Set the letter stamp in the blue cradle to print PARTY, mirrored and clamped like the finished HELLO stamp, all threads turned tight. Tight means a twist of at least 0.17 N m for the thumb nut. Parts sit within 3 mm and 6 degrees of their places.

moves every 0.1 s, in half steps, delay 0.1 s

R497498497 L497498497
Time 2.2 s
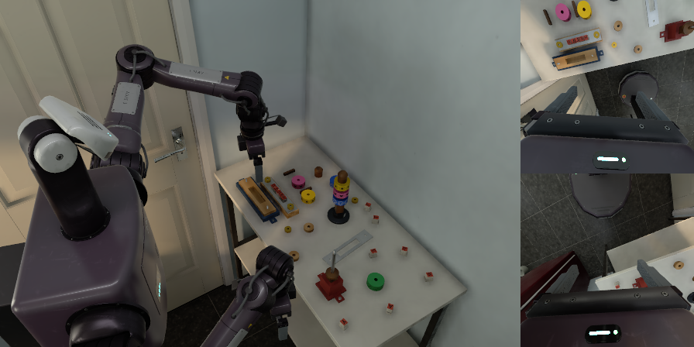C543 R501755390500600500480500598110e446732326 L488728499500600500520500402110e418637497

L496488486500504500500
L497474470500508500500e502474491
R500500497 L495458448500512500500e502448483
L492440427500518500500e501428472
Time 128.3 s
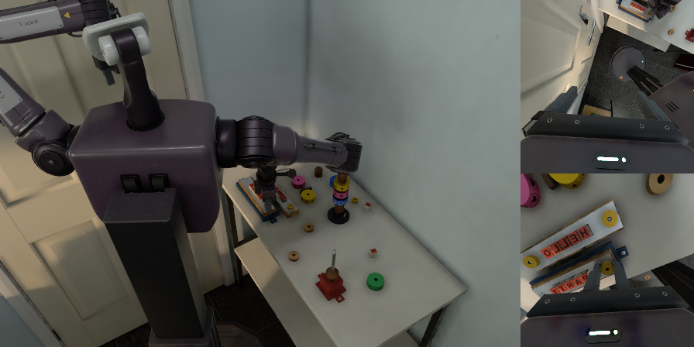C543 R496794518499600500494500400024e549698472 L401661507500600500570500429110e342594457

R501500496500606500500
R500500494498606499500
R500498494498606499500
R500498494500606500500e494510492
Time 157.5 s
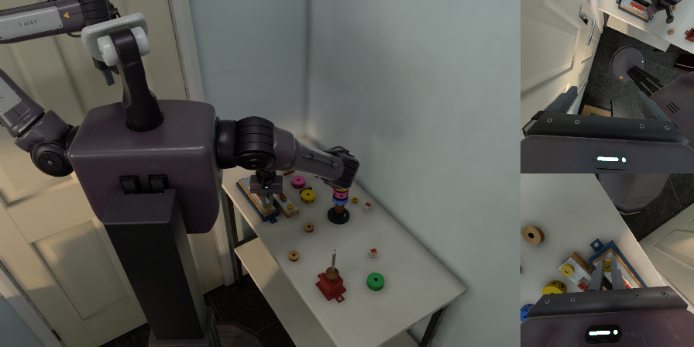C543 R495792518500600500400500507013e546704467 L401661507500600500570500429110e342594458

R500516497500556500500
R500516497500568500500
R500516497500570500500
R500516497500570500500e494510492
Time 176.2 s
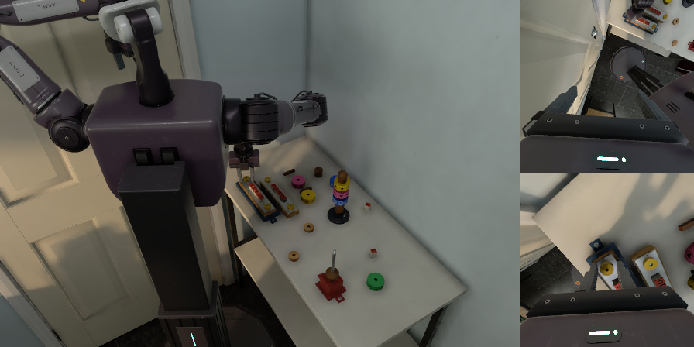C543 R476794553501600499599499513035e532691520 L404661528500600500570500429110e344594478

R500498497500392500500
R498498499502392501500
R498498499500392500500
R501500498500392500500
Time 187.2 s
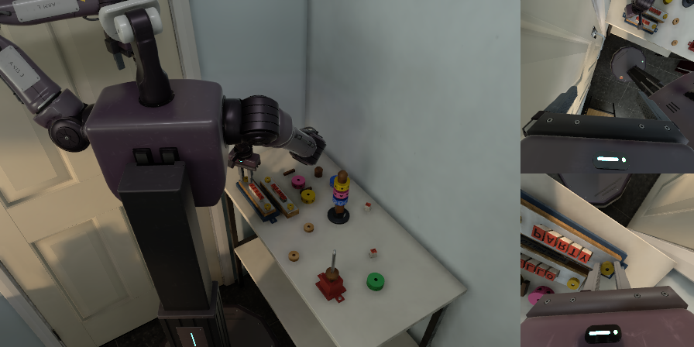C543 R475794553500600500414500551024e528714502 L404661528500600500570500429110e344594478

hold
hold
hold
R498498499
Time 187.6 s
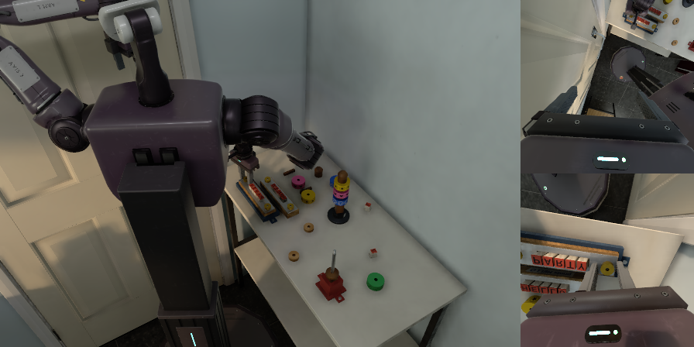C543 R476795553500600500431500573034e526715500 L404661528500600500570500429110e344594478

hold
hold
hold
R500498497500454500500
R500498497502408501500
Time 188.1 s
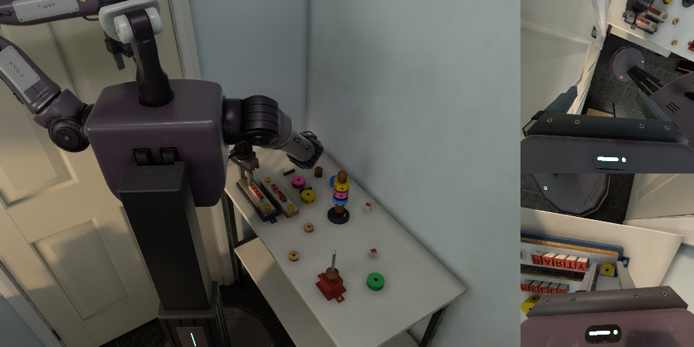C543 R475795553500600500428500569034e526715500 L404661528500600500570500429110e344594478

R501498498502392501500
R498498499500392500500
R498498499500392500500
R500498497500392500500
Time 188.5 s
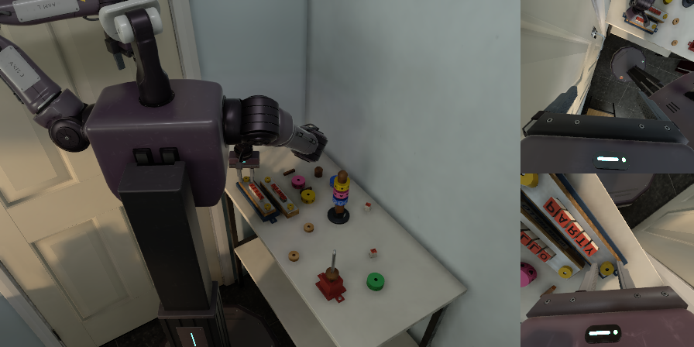C543 R475795554500600500400500495034e529711503 L404661528500600500570500429110e344594478

R500498497500390500500e509474524
R500498497500390500500
R501498498500392500500
R500498497500392500500
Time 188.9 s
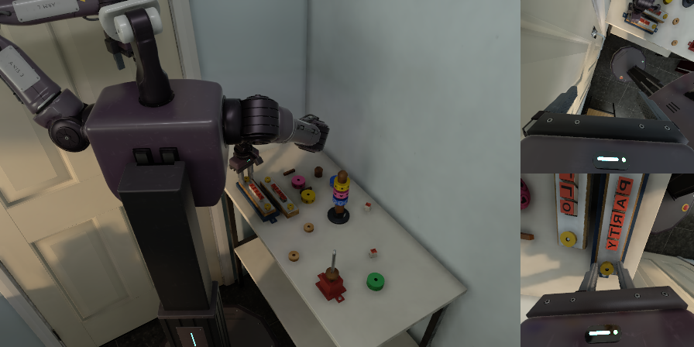C543 R475794553499600500437499423034e531706508 L404661528500600500570500429110e344594478

R500498497500392500500
R500500497500390500500
R500500500502392501500
R500498500502392501500
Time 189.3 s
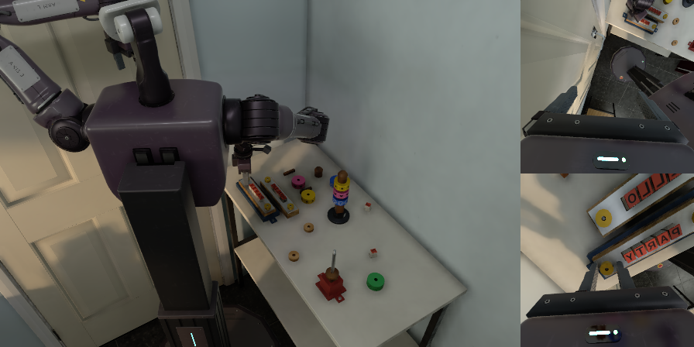C543 R475795553499600499524500403034e532701512 L404661528500600500570500429110e344594478

R500498497500390500500e499472523
R500498497501392498500
R500498497500392500500
R500498497500392500500
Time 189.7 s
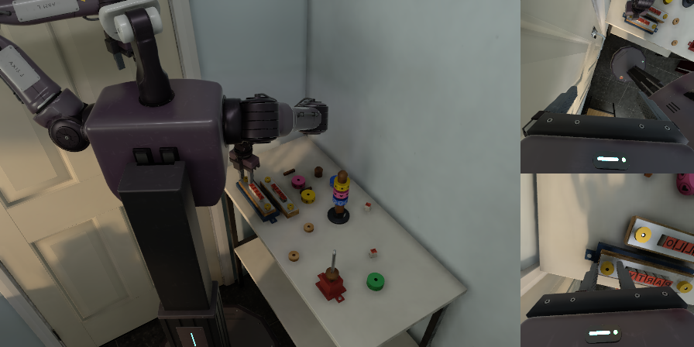C543 R475795553500600499583500444034e532696516 L404661528500600500570500429110e344594478

R501498498500392500500
R501498498500390500500
R500498500500390500500
R498498499502392501500
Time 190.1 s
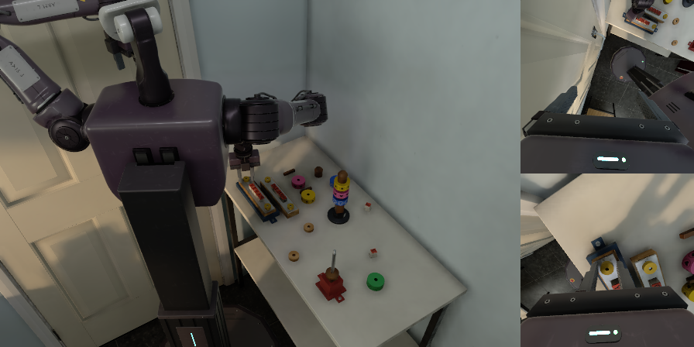C543 R476795553501600499597499524034e532691520 L404661528500600500570500429110e344594478

R500498497500392500500
R500498497500392500500
R498498499500390500500e489468522
R501500498500390500500
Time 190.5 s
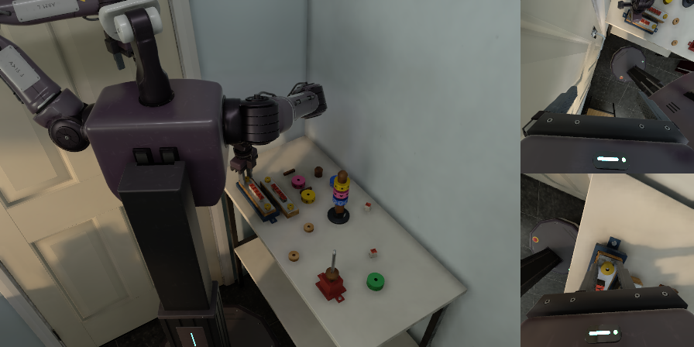C543 R475795553501600500538500592034e530684524 L404661528500600500570500429110e344594478

R500498500500392500500
R498498499500400500466
R500498497500438500500
R501498496500478500500
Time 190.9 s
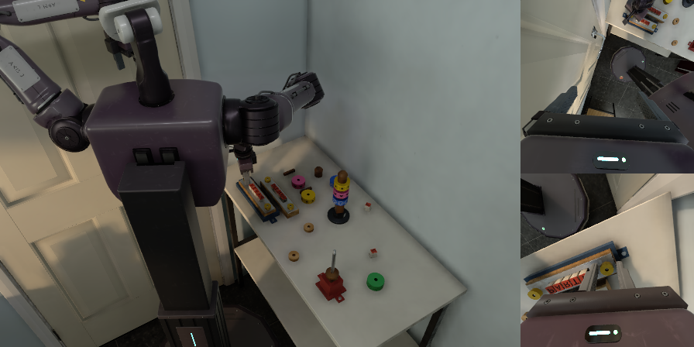C543 R475795554501600500474500597034e528679527 L404661528500600500570500429110e344594478

hold
hold
hold
R501500498500508500500
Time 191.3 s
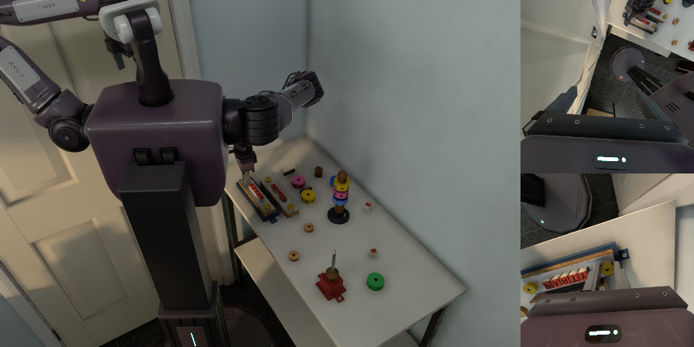C543 R475794553501600500470500595024e528679528 L404661528500600500570500429110e344594478

R501500498500548500500
R501500498500588500500
R500500497500606500500
R500500497500610500500
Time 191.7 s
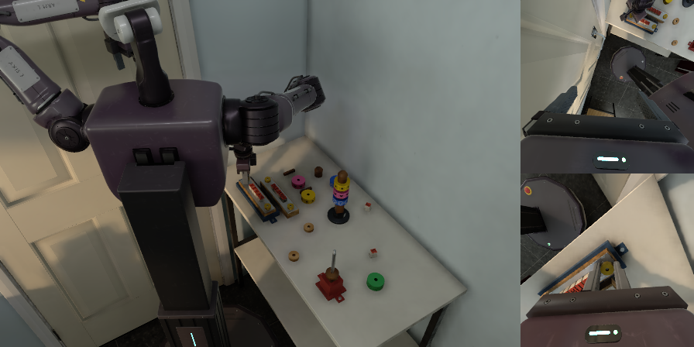C543 R475794553501600500514500599024e529681526 L404661528500600500570500429110e344594478

R500500497500608500500
R500500497500608500500
R500500497500610500500
R500500497500608500500
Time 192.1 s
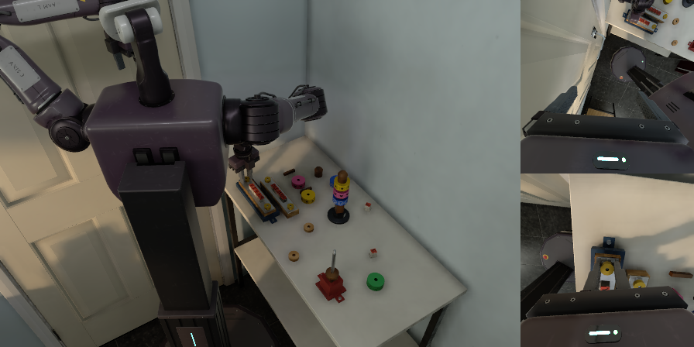C543 R475794554501600500583500556024e531688522 L404661528500600500570500429110e344594478

R500500497500608500500
R500500497500610500500
R500500497500608500500e501518487
R500500497500608500500
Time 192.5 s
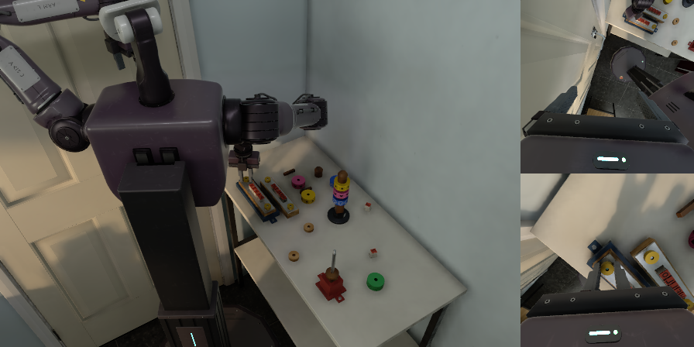C543 R475795553500600499597500476024e532694518 L404661528500600500570500429110e344594478

R500500497500608500500
R500500497500610500500
R500500497500610500500
R500500497500608500500
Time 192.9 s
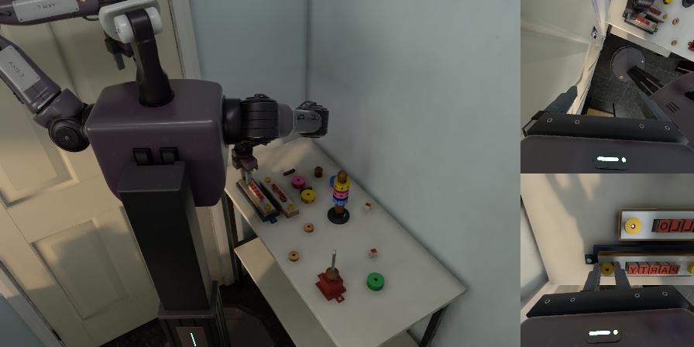C543 R475795553500600499548500412024e532698514 L404661528500600500570500429110e344594478

R500500497500608500500
R498500499500610500500
R498500499500610500500
R498500499500608500500
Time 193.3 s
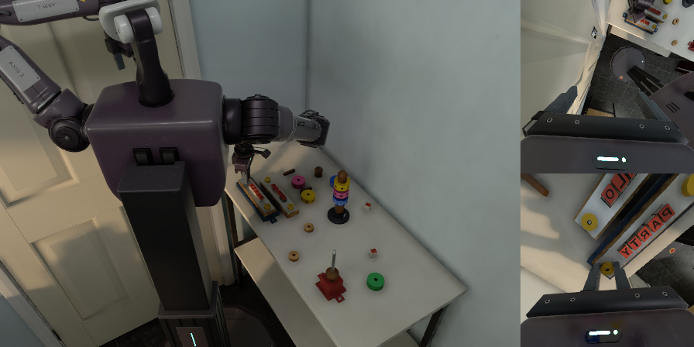C543 R475795553499600500467500406024e532703510 L404661528500600500570500429110e344594478

R498500499500608500500e492516488
R498500499500608500500
R498500499500608500500
R498500499500608500500
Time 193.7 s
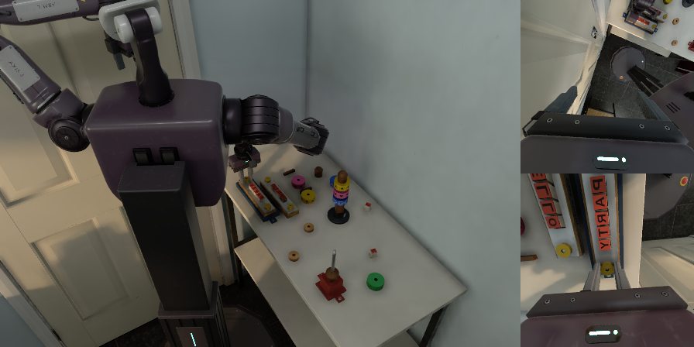C543 R475795553500600500408500461024e531708506 L404661528500600500570500429110e344594478

R500500500500610500500
R501500498500610500500
R501500498500608500500
R501500498500600500510
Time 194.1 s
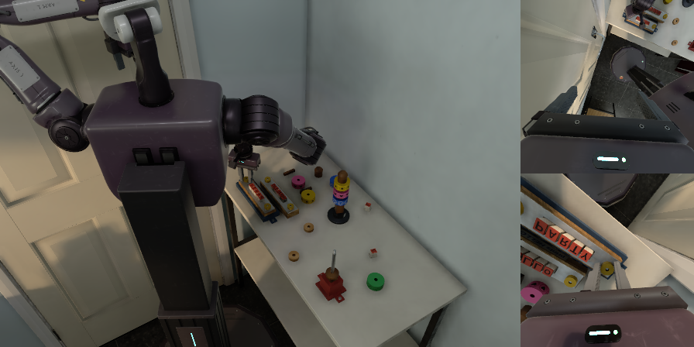C543 R475795553500600500409500542024e528713502 L404661528500600500570500429110e344594478

R501500498500564500500
hold
hold
hold
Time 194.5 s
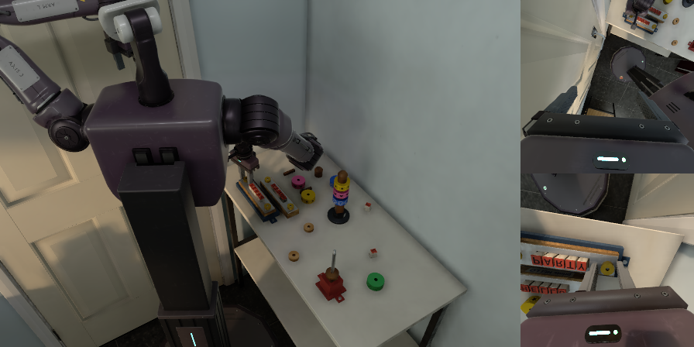C543 R476795553500600500432500573034e526716499 L404661528500600500570500429110e344594478

hold
hold
R497498497500456500500e508488515
R497498497500410500500
R500498500500394500500
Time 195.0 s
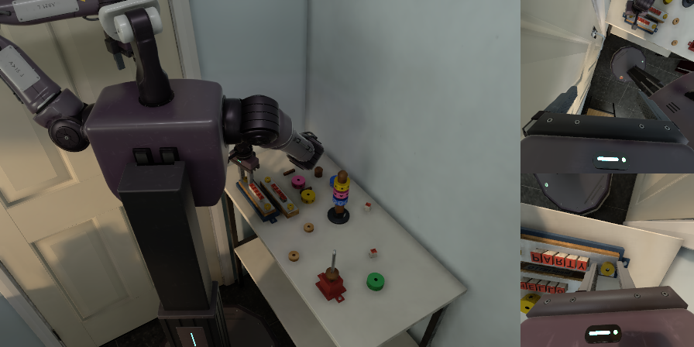C543 R475795553500600500422500563034e527715500 L404661528500600500570500429110e344594478

R498498499500394500500
R500498497500394500500
R500498497500394500500
R500498497500394500500
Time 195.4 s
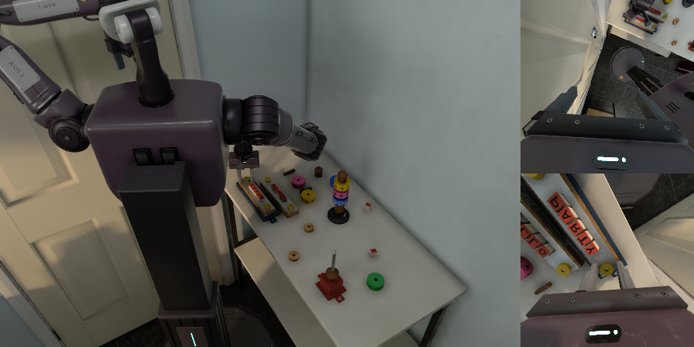C543 R475795553500600500401500487034e529710505 L404661528500600500570500429110e344594478

R500498497502394501500
R501498498500394500500
R501498498500394500500e503474524
R498498499500394500500
